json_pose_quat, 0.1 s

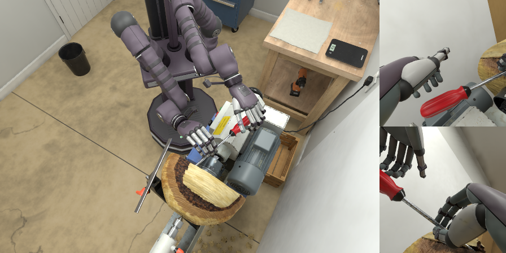R 782 -12 1240, 84 42 -34, 31 16 94, 3, tips 15 33 139, 21 51 140, 4 51 140, -12 52 136, -28 54 121. L 716 111 1254, 39 -4 -92, -84 -42 -34, 0, tips 71 -109 89, 23 -80 119, 4 -84 127, -13 -77 121, -31 -68 103. Camera 1102 -147 2053, -47 9 -88, 24 97 -3
{"right": {"position": [0.782, -0.012, 1.240], "rotation": [0.304, 0.430, 0.698, 0.485], "gripper": 0.003, "thumb": [0.015, 0.033, 0.139], "index": [0.021, 0.051, 0.140], "middle": [0.004, 0.051, 0.140], "ring": [-0.012, 0.052, 0.136], "little": [-0.028, 0.054, 0.121]}, "left": {"position": [0.716, 0.111, 1.254], "rotation": [0.092, -0.823, 0.532, -0.177], "gripper": 0.000, "thumb": [0.071, -0.109, 0.089], "index": [0.023, -0.080, 0.119], "middle": [0.004, -0.084, 0.127], "ring": [-0.013, -0.077, 0.121], "little": [-0.031, -0.068, 0.103]}}

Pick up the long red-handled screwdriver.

{"right": {"position": [0.782, -0.013, 1.241], "gripper": 0.000, "thumb": [0.014, 0.039, 0.138], "little": [-0.028, 0.055, 0.121]}, "left": {"position": [0.727, 0.111, 1.223], "rotation": [0.115, -0.829, 0.529, -0.141], "thumb": [0.071, -0.110, 0.088], "middle": [0.004, -0.083, 0.127]}}
